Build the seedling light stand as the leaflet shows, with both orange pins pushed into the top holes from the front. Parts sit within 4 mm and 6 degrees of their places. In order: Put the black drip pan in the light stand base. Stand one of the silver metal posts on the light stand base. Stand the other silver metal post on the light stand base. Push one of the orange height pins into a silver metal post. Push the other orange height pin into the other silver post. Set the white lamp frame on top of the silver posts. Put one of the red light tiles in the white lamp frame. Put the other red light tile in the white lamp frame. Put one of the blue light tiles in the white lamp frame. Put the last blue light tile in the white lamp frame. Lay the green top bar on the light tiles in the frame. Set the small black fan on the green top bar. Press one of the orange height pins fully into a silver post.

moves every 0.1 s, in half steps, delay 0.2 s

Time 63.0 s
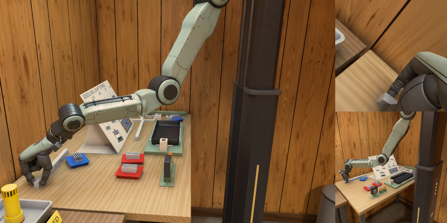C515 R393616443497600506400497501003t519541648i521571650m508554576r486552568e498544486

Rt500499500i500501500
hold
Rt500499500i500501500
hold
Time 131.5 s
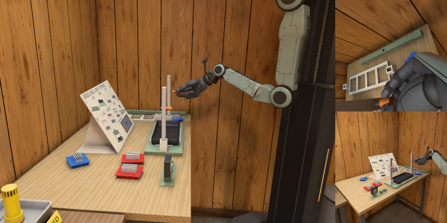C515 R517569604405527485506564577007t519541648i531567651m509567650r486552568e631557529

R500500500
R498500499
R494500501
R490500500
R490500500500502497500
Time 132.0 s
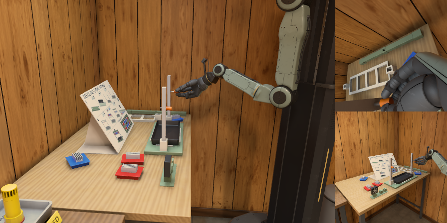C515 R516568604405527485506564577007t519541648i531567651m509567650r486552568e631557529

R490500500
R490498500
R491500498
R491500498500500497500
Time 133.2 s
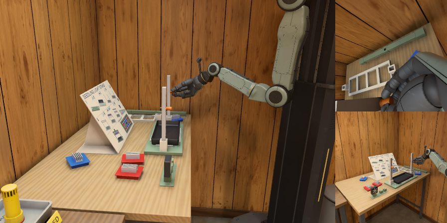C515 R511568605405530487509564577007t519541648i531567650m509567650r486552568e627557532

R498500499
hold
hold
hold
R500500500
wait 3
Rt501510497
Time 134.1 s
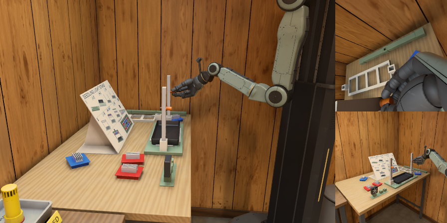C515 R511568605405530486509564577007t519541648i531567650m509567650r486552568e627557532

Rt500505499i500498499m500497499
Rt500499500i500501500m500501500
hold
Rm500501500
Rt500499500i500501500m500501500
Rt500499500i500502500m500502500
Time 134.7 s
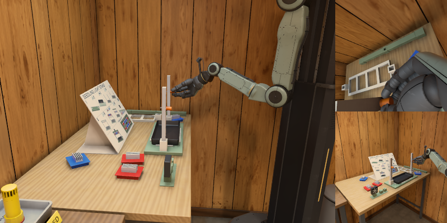C515 R511568605405530486509564577011t519539649i531569651m509568651r486552568e627557532

Rt500495500i500506500m500506500r500499501
Rt500492500i499511499m500512499r500498506
Ri500509499m500510499
Rt500497500i500505500m500505500r501499507
Rt500501500r501499506
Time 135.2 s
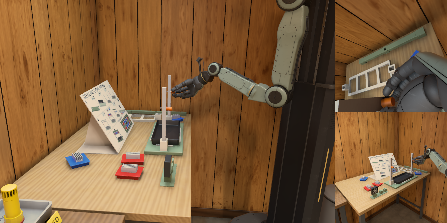C515 R511568605405530486509564577027t519532649i530578650m509579650r486550572e627557532

Rr501499505
R506500499r500499504
R518502499
R526502499
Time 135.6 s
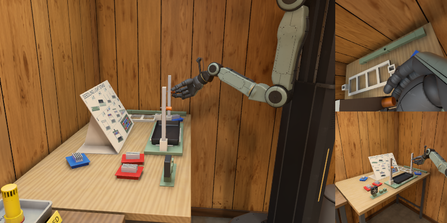C515 R512568605406530486509564577028t519533649i531579650m509579650r487548579e627557532

R527500497
R520500497
hold
hold
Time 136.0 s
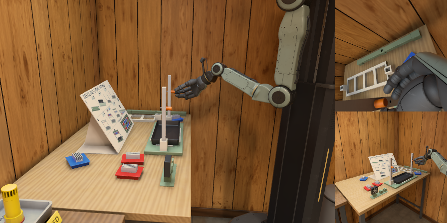C515 R517569604405530486509564577027t519533649i531579650m509579650r487548580e631557529

hold
hold
Ri500501500
Rt500489502i501514500m500506500r500500502
Rt499465501i500541496m499529499r499503517
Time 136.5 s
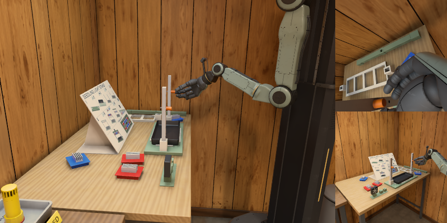C515 R517569604405530486509564577028t519533649i531579650m509579650r487548580e631557529

Rt500442491i499557487m498549493r497534548
Rt499440480i497557478m497560482r495578551
Rt498458479i496535482m497547479r497595526
Rt499477483i497519487m498527484r500575496
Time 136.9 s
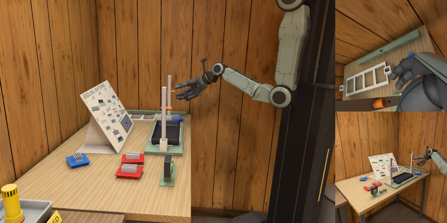C515 R517569604405530486509564577115t519479643i530636639m507627644r484578629e631557529

Rt502491491m499512491r502532489
Rt502496495r501515492
hold
R501498496t500502501i500497502m500498502r500501501
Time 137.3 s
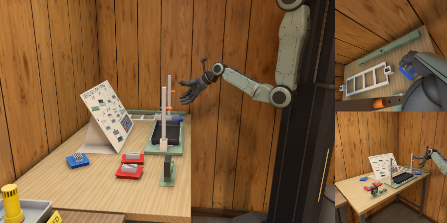C515 R517569604405530486509564577115t519456626i527655627m505655627r484651625e631557529

R506498482504492501500t500506504i500494506m500494506r500494506
R510498463509484502500t500509509i500491509m500491509r500490509
R515494446513476502500t500511510i500489510m500490510r500489509
R515490436516472505500t500512509i500489509m500489509r500489509
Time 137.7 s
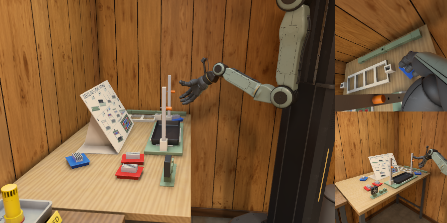C515 R518568600406530482504561579115t519461630i527650632m505650632r484649629e633557527

R514492433516470505500t501511506i500489508m500489508r500489508
R512490434515468503500t501507505i500489508m500489508r500489508
R506488438515466503500i500488507m500489507r500489507
R501486441513466502500t500502501i500488506m500489506r500489505
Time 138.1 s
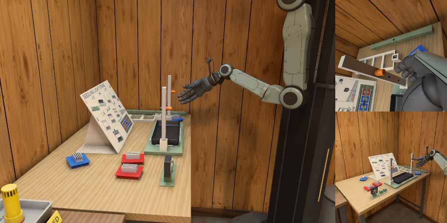C515 R521566584412531465484551585115t520475640i527636643m505636644r484636640e640556520

R499484444514466501500t500502501i500489505m500488504r500489503
R498482446514466501500t500505502i500489503m500489502r500489501
R495482446514466501500t500507504i500490501m500489500r500490501
R493480445513466502500t500510505i500491500m500490500r500490500
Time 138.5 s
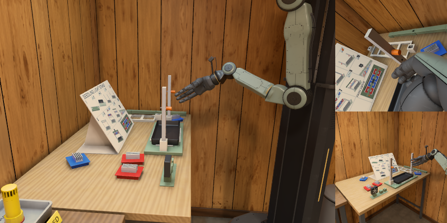C515 R521563571423535448462541583115t520478643i527622650m505622650r484622645e641556519

R496480442513468502500t500510504i500492499m500490500r500490500
R498480439513468502500t500511503i500491500m500490500r500489500
R500480433515466503500t500509502i500490500m500489500r500489500
R501478431515468503500t500508501i500489500m500489500r500489500
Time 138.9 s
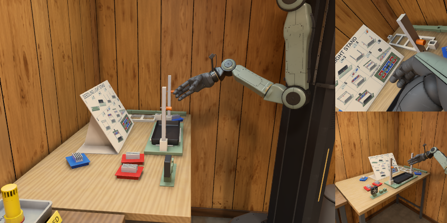C515 R521559557437541434442531575100t520490648i527609650m505609650r484608645e641556521

R502480430515468503500t500508500i500489500m500489500r500489500
R505480426516468505500t500510500i500489500m500489500r500489500
R504480424515468506500t499510500i500489500m500489500r500489500
R505478422515468506500t500511500i500489500m500489500r500489500
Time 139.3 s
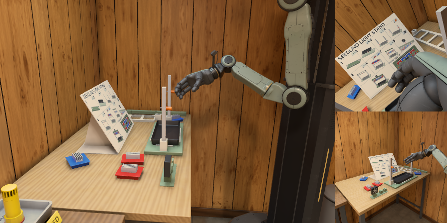C515 R522555541453548426424520562075t520501649i527596650m505595650r484594645e642556523

R507478420515468506500t500511500i500495500m500495500r500495500
R508480419515468506500t500511500i501495500m500495500r500496500
R511482418515468506500t500511500i501496500m500497500
R512484417514468508500t500512500
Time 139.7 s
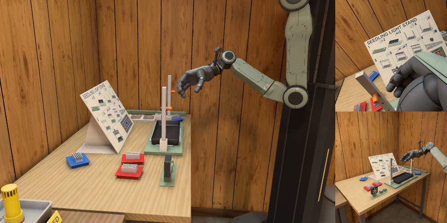C515 R524551523469556423411510543053t520514649i527586650m505586650r484585645e642556525

R513486415514468508500t500512500
R516488415514468508500t500503500i500498500m500498500
R519490414514468508500t500505499i499496499m500497500
R520494413514470508500t500502500i499500500m500500501
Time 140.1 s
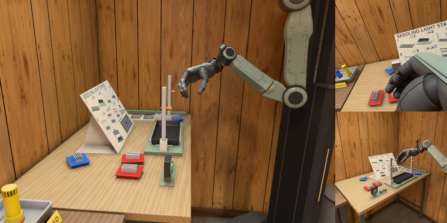C515 R528548504484564425402501521037t520527649i528582650m505583650r484584645e641557528

R524496411514470508500t500503500i499500500m500501500
R527498410514468508500i500503500
R528500409514468508500
R531502408514470508500i501501500
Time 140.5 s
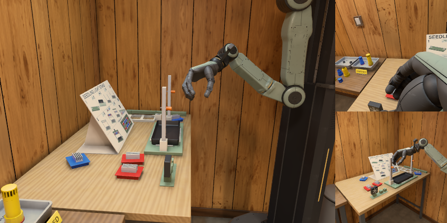C515 R534547485497572431400493497034t520529649i527581650m505582650r484584645e638557531

R533504408513470510500
R535508406513468510500
R536508407513468510500
R536508407513470510500
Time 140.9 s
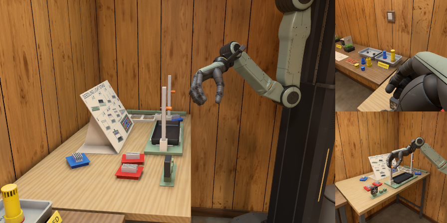C515 R542549465508580440405489472034t520529649i528582650m505583650r484584645e633557532

R536508407513470510500
R538506409513468510500
R538506411513468510500
R538504411513468510500
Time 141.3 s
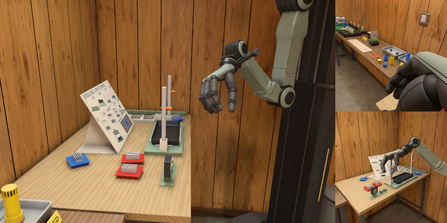C515 R550551445514587452415486449034t520529649i528582650m505583650r484584645e625557528

R537504413510468510500
R533504422508472509500
R520502455506484505500
R507500488
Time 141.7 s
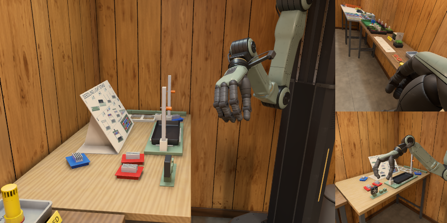C515 R558552429517591463429486431034t520529649i528582650m505583650r484584645e618556521

hold
hold
hold
hold
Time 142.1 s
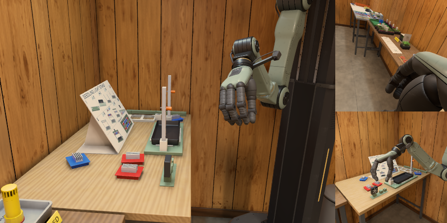C515 R559552425518592466432486428034t520529649i528582650m505583650r484584645e616556518

R497500498
hold
R500500500
hold
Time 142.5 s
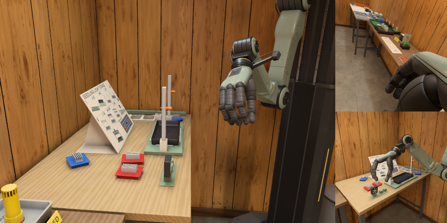C515 R559552425518592466432486428034t520529649i528582650m505583650r484584645e616556518

hold
R502500494500498500500
R516500465505486504500
R532502434510474510500
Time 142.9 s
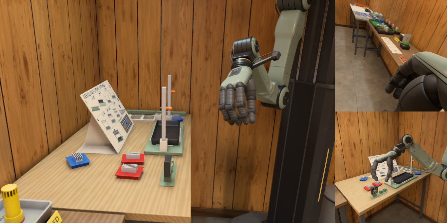C515 R559552424518592466433486427034t520529649i528582650m505583650r484584645e616556517

R536502417512468511500
R537500416513468510500
R533498418513468510500
R532498419511468508500
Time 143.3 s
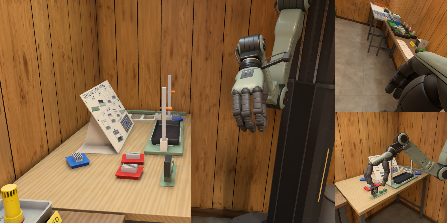C515 R567553408517596478451489413034t520529649i528582650m505583650r484584645e610552505

R532496419510468510500
R529494420512468511500
R527494420513470510500
R525496426511472508500
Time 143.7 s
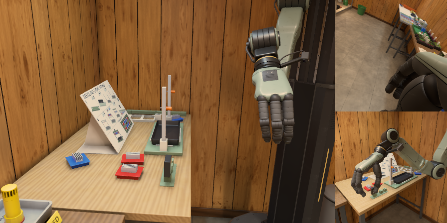C515 R573552391513599492475496403034t520529649i528582650m505583650r484584645e604545488

R518496441508478506500
R511496461505484504500
R506496482
R501498496
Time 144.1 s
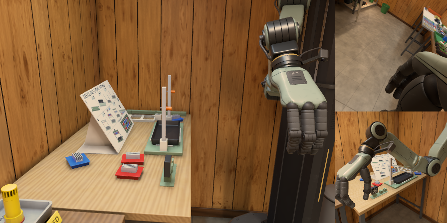C515 R577552378509600502492503400034t520529649i528582650m505583650r484584645e602536475

hold
hold
hold
hold
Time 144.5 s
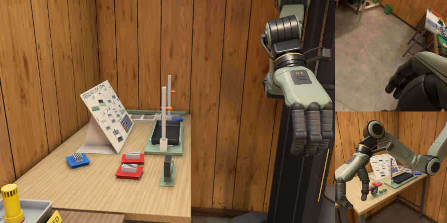C515 R577552377509600502493502400034t520529649i528582650m505583650r484584645e602536475

hold
R500498503
hold
hold
hold
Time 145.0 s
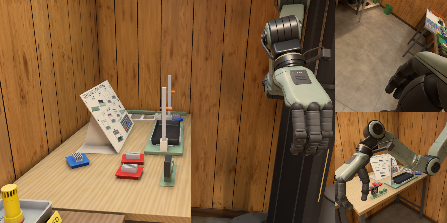C515 R578551378509600502493502400034t520529649i528582650m505583650r484584645e602536475

B500500498
B500500492
B500500483
B500500473
R496500502 B500500465
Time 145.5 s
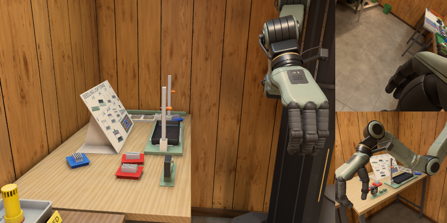C515 R574551379509600501490502400034t520529649i528582650m505583650r484584645e600536476

B500500458
B500500452
B500500447
R499500502 B500500442
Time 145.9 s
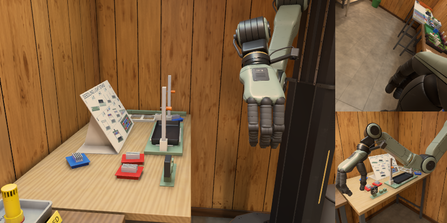C515 R554551390509600500478502402034t520529649i528582650m505583650r484584645e593536482

B500500438
B500500436
B500500436
B500500436
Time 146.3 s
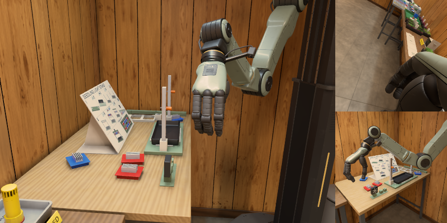C515 R527552410509600498460502408034t520529649i528582650m505583650r484584645e583536494

B500500438
B500500441
B500500445
B500500450
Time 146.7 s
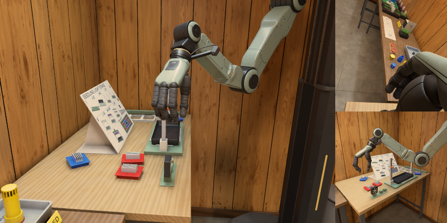C515 R505552436509600497443502418034t520529649i528582650m505583650r484584645e575536507

B500500456
B500500463
R501500498 B500500471
B500500480
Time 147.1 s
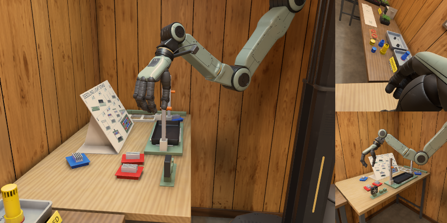C515 R492552457508600495432502426034t520529649i528582650m505583650r484584645e572536517

R501500498 B500500489
R502500497 B500500495
B502500494
B505500487
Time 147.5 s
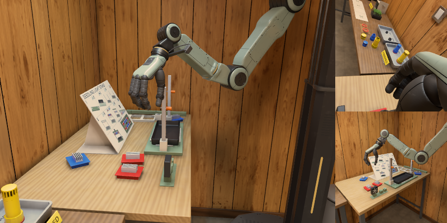C515 R489552463508600495429502429034t520529649i528582650m505583650r484584645e571536520

B507500478
R495500504 B510500471
B512500464
B514499457
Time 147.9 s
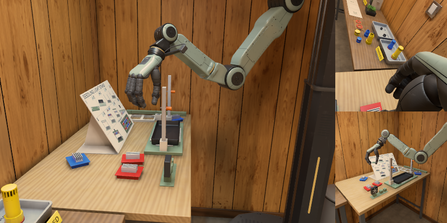C515 R482552473508600495425502434034t520529649i528582650m505583650r484584645e567536526

R500500503 B516499451
B518499447
B520499443
B521499439
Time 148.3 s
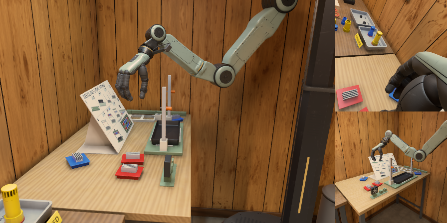C515 R467551501507600494416502445034t520529649i528582650m505583650r484584645e559536540

B521499437
B522499434
R502498501 B522498434
B522498434
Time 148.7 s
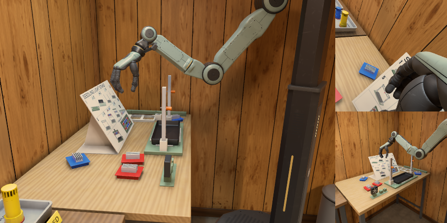C515 R454552540506600492407502463034t520529649i528582650m505583650r484584645e552536561

B522499437
B521499440
B520499441
B518499444
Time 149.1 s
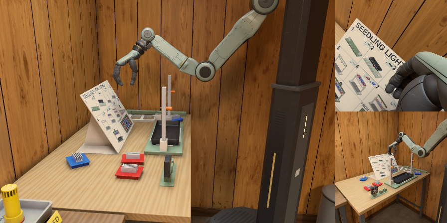C515 R449552582504600491402502482034t520529649i528582650m505583650r484584645e549536583

B517499450
R501500498 B515499456
B513499463
B510499470
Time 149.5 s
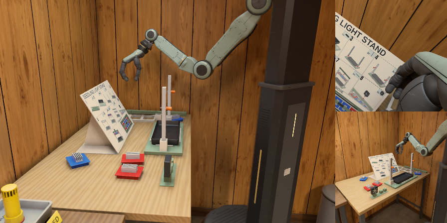C515 R451551616502600491400502498034t520529649i528582650m505583650r484584645e550536600

B508499477
R501498496 B505499484
B502499492
hold
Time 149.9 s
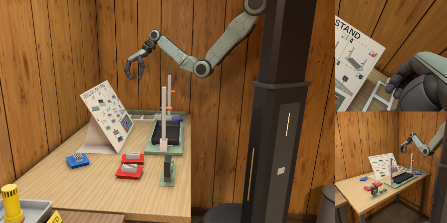C515 R454552631502600490400502505034t520529649i528582650m505583650r484584645e552536608

hold
R496520502 B500500500
R490542507
R482564511
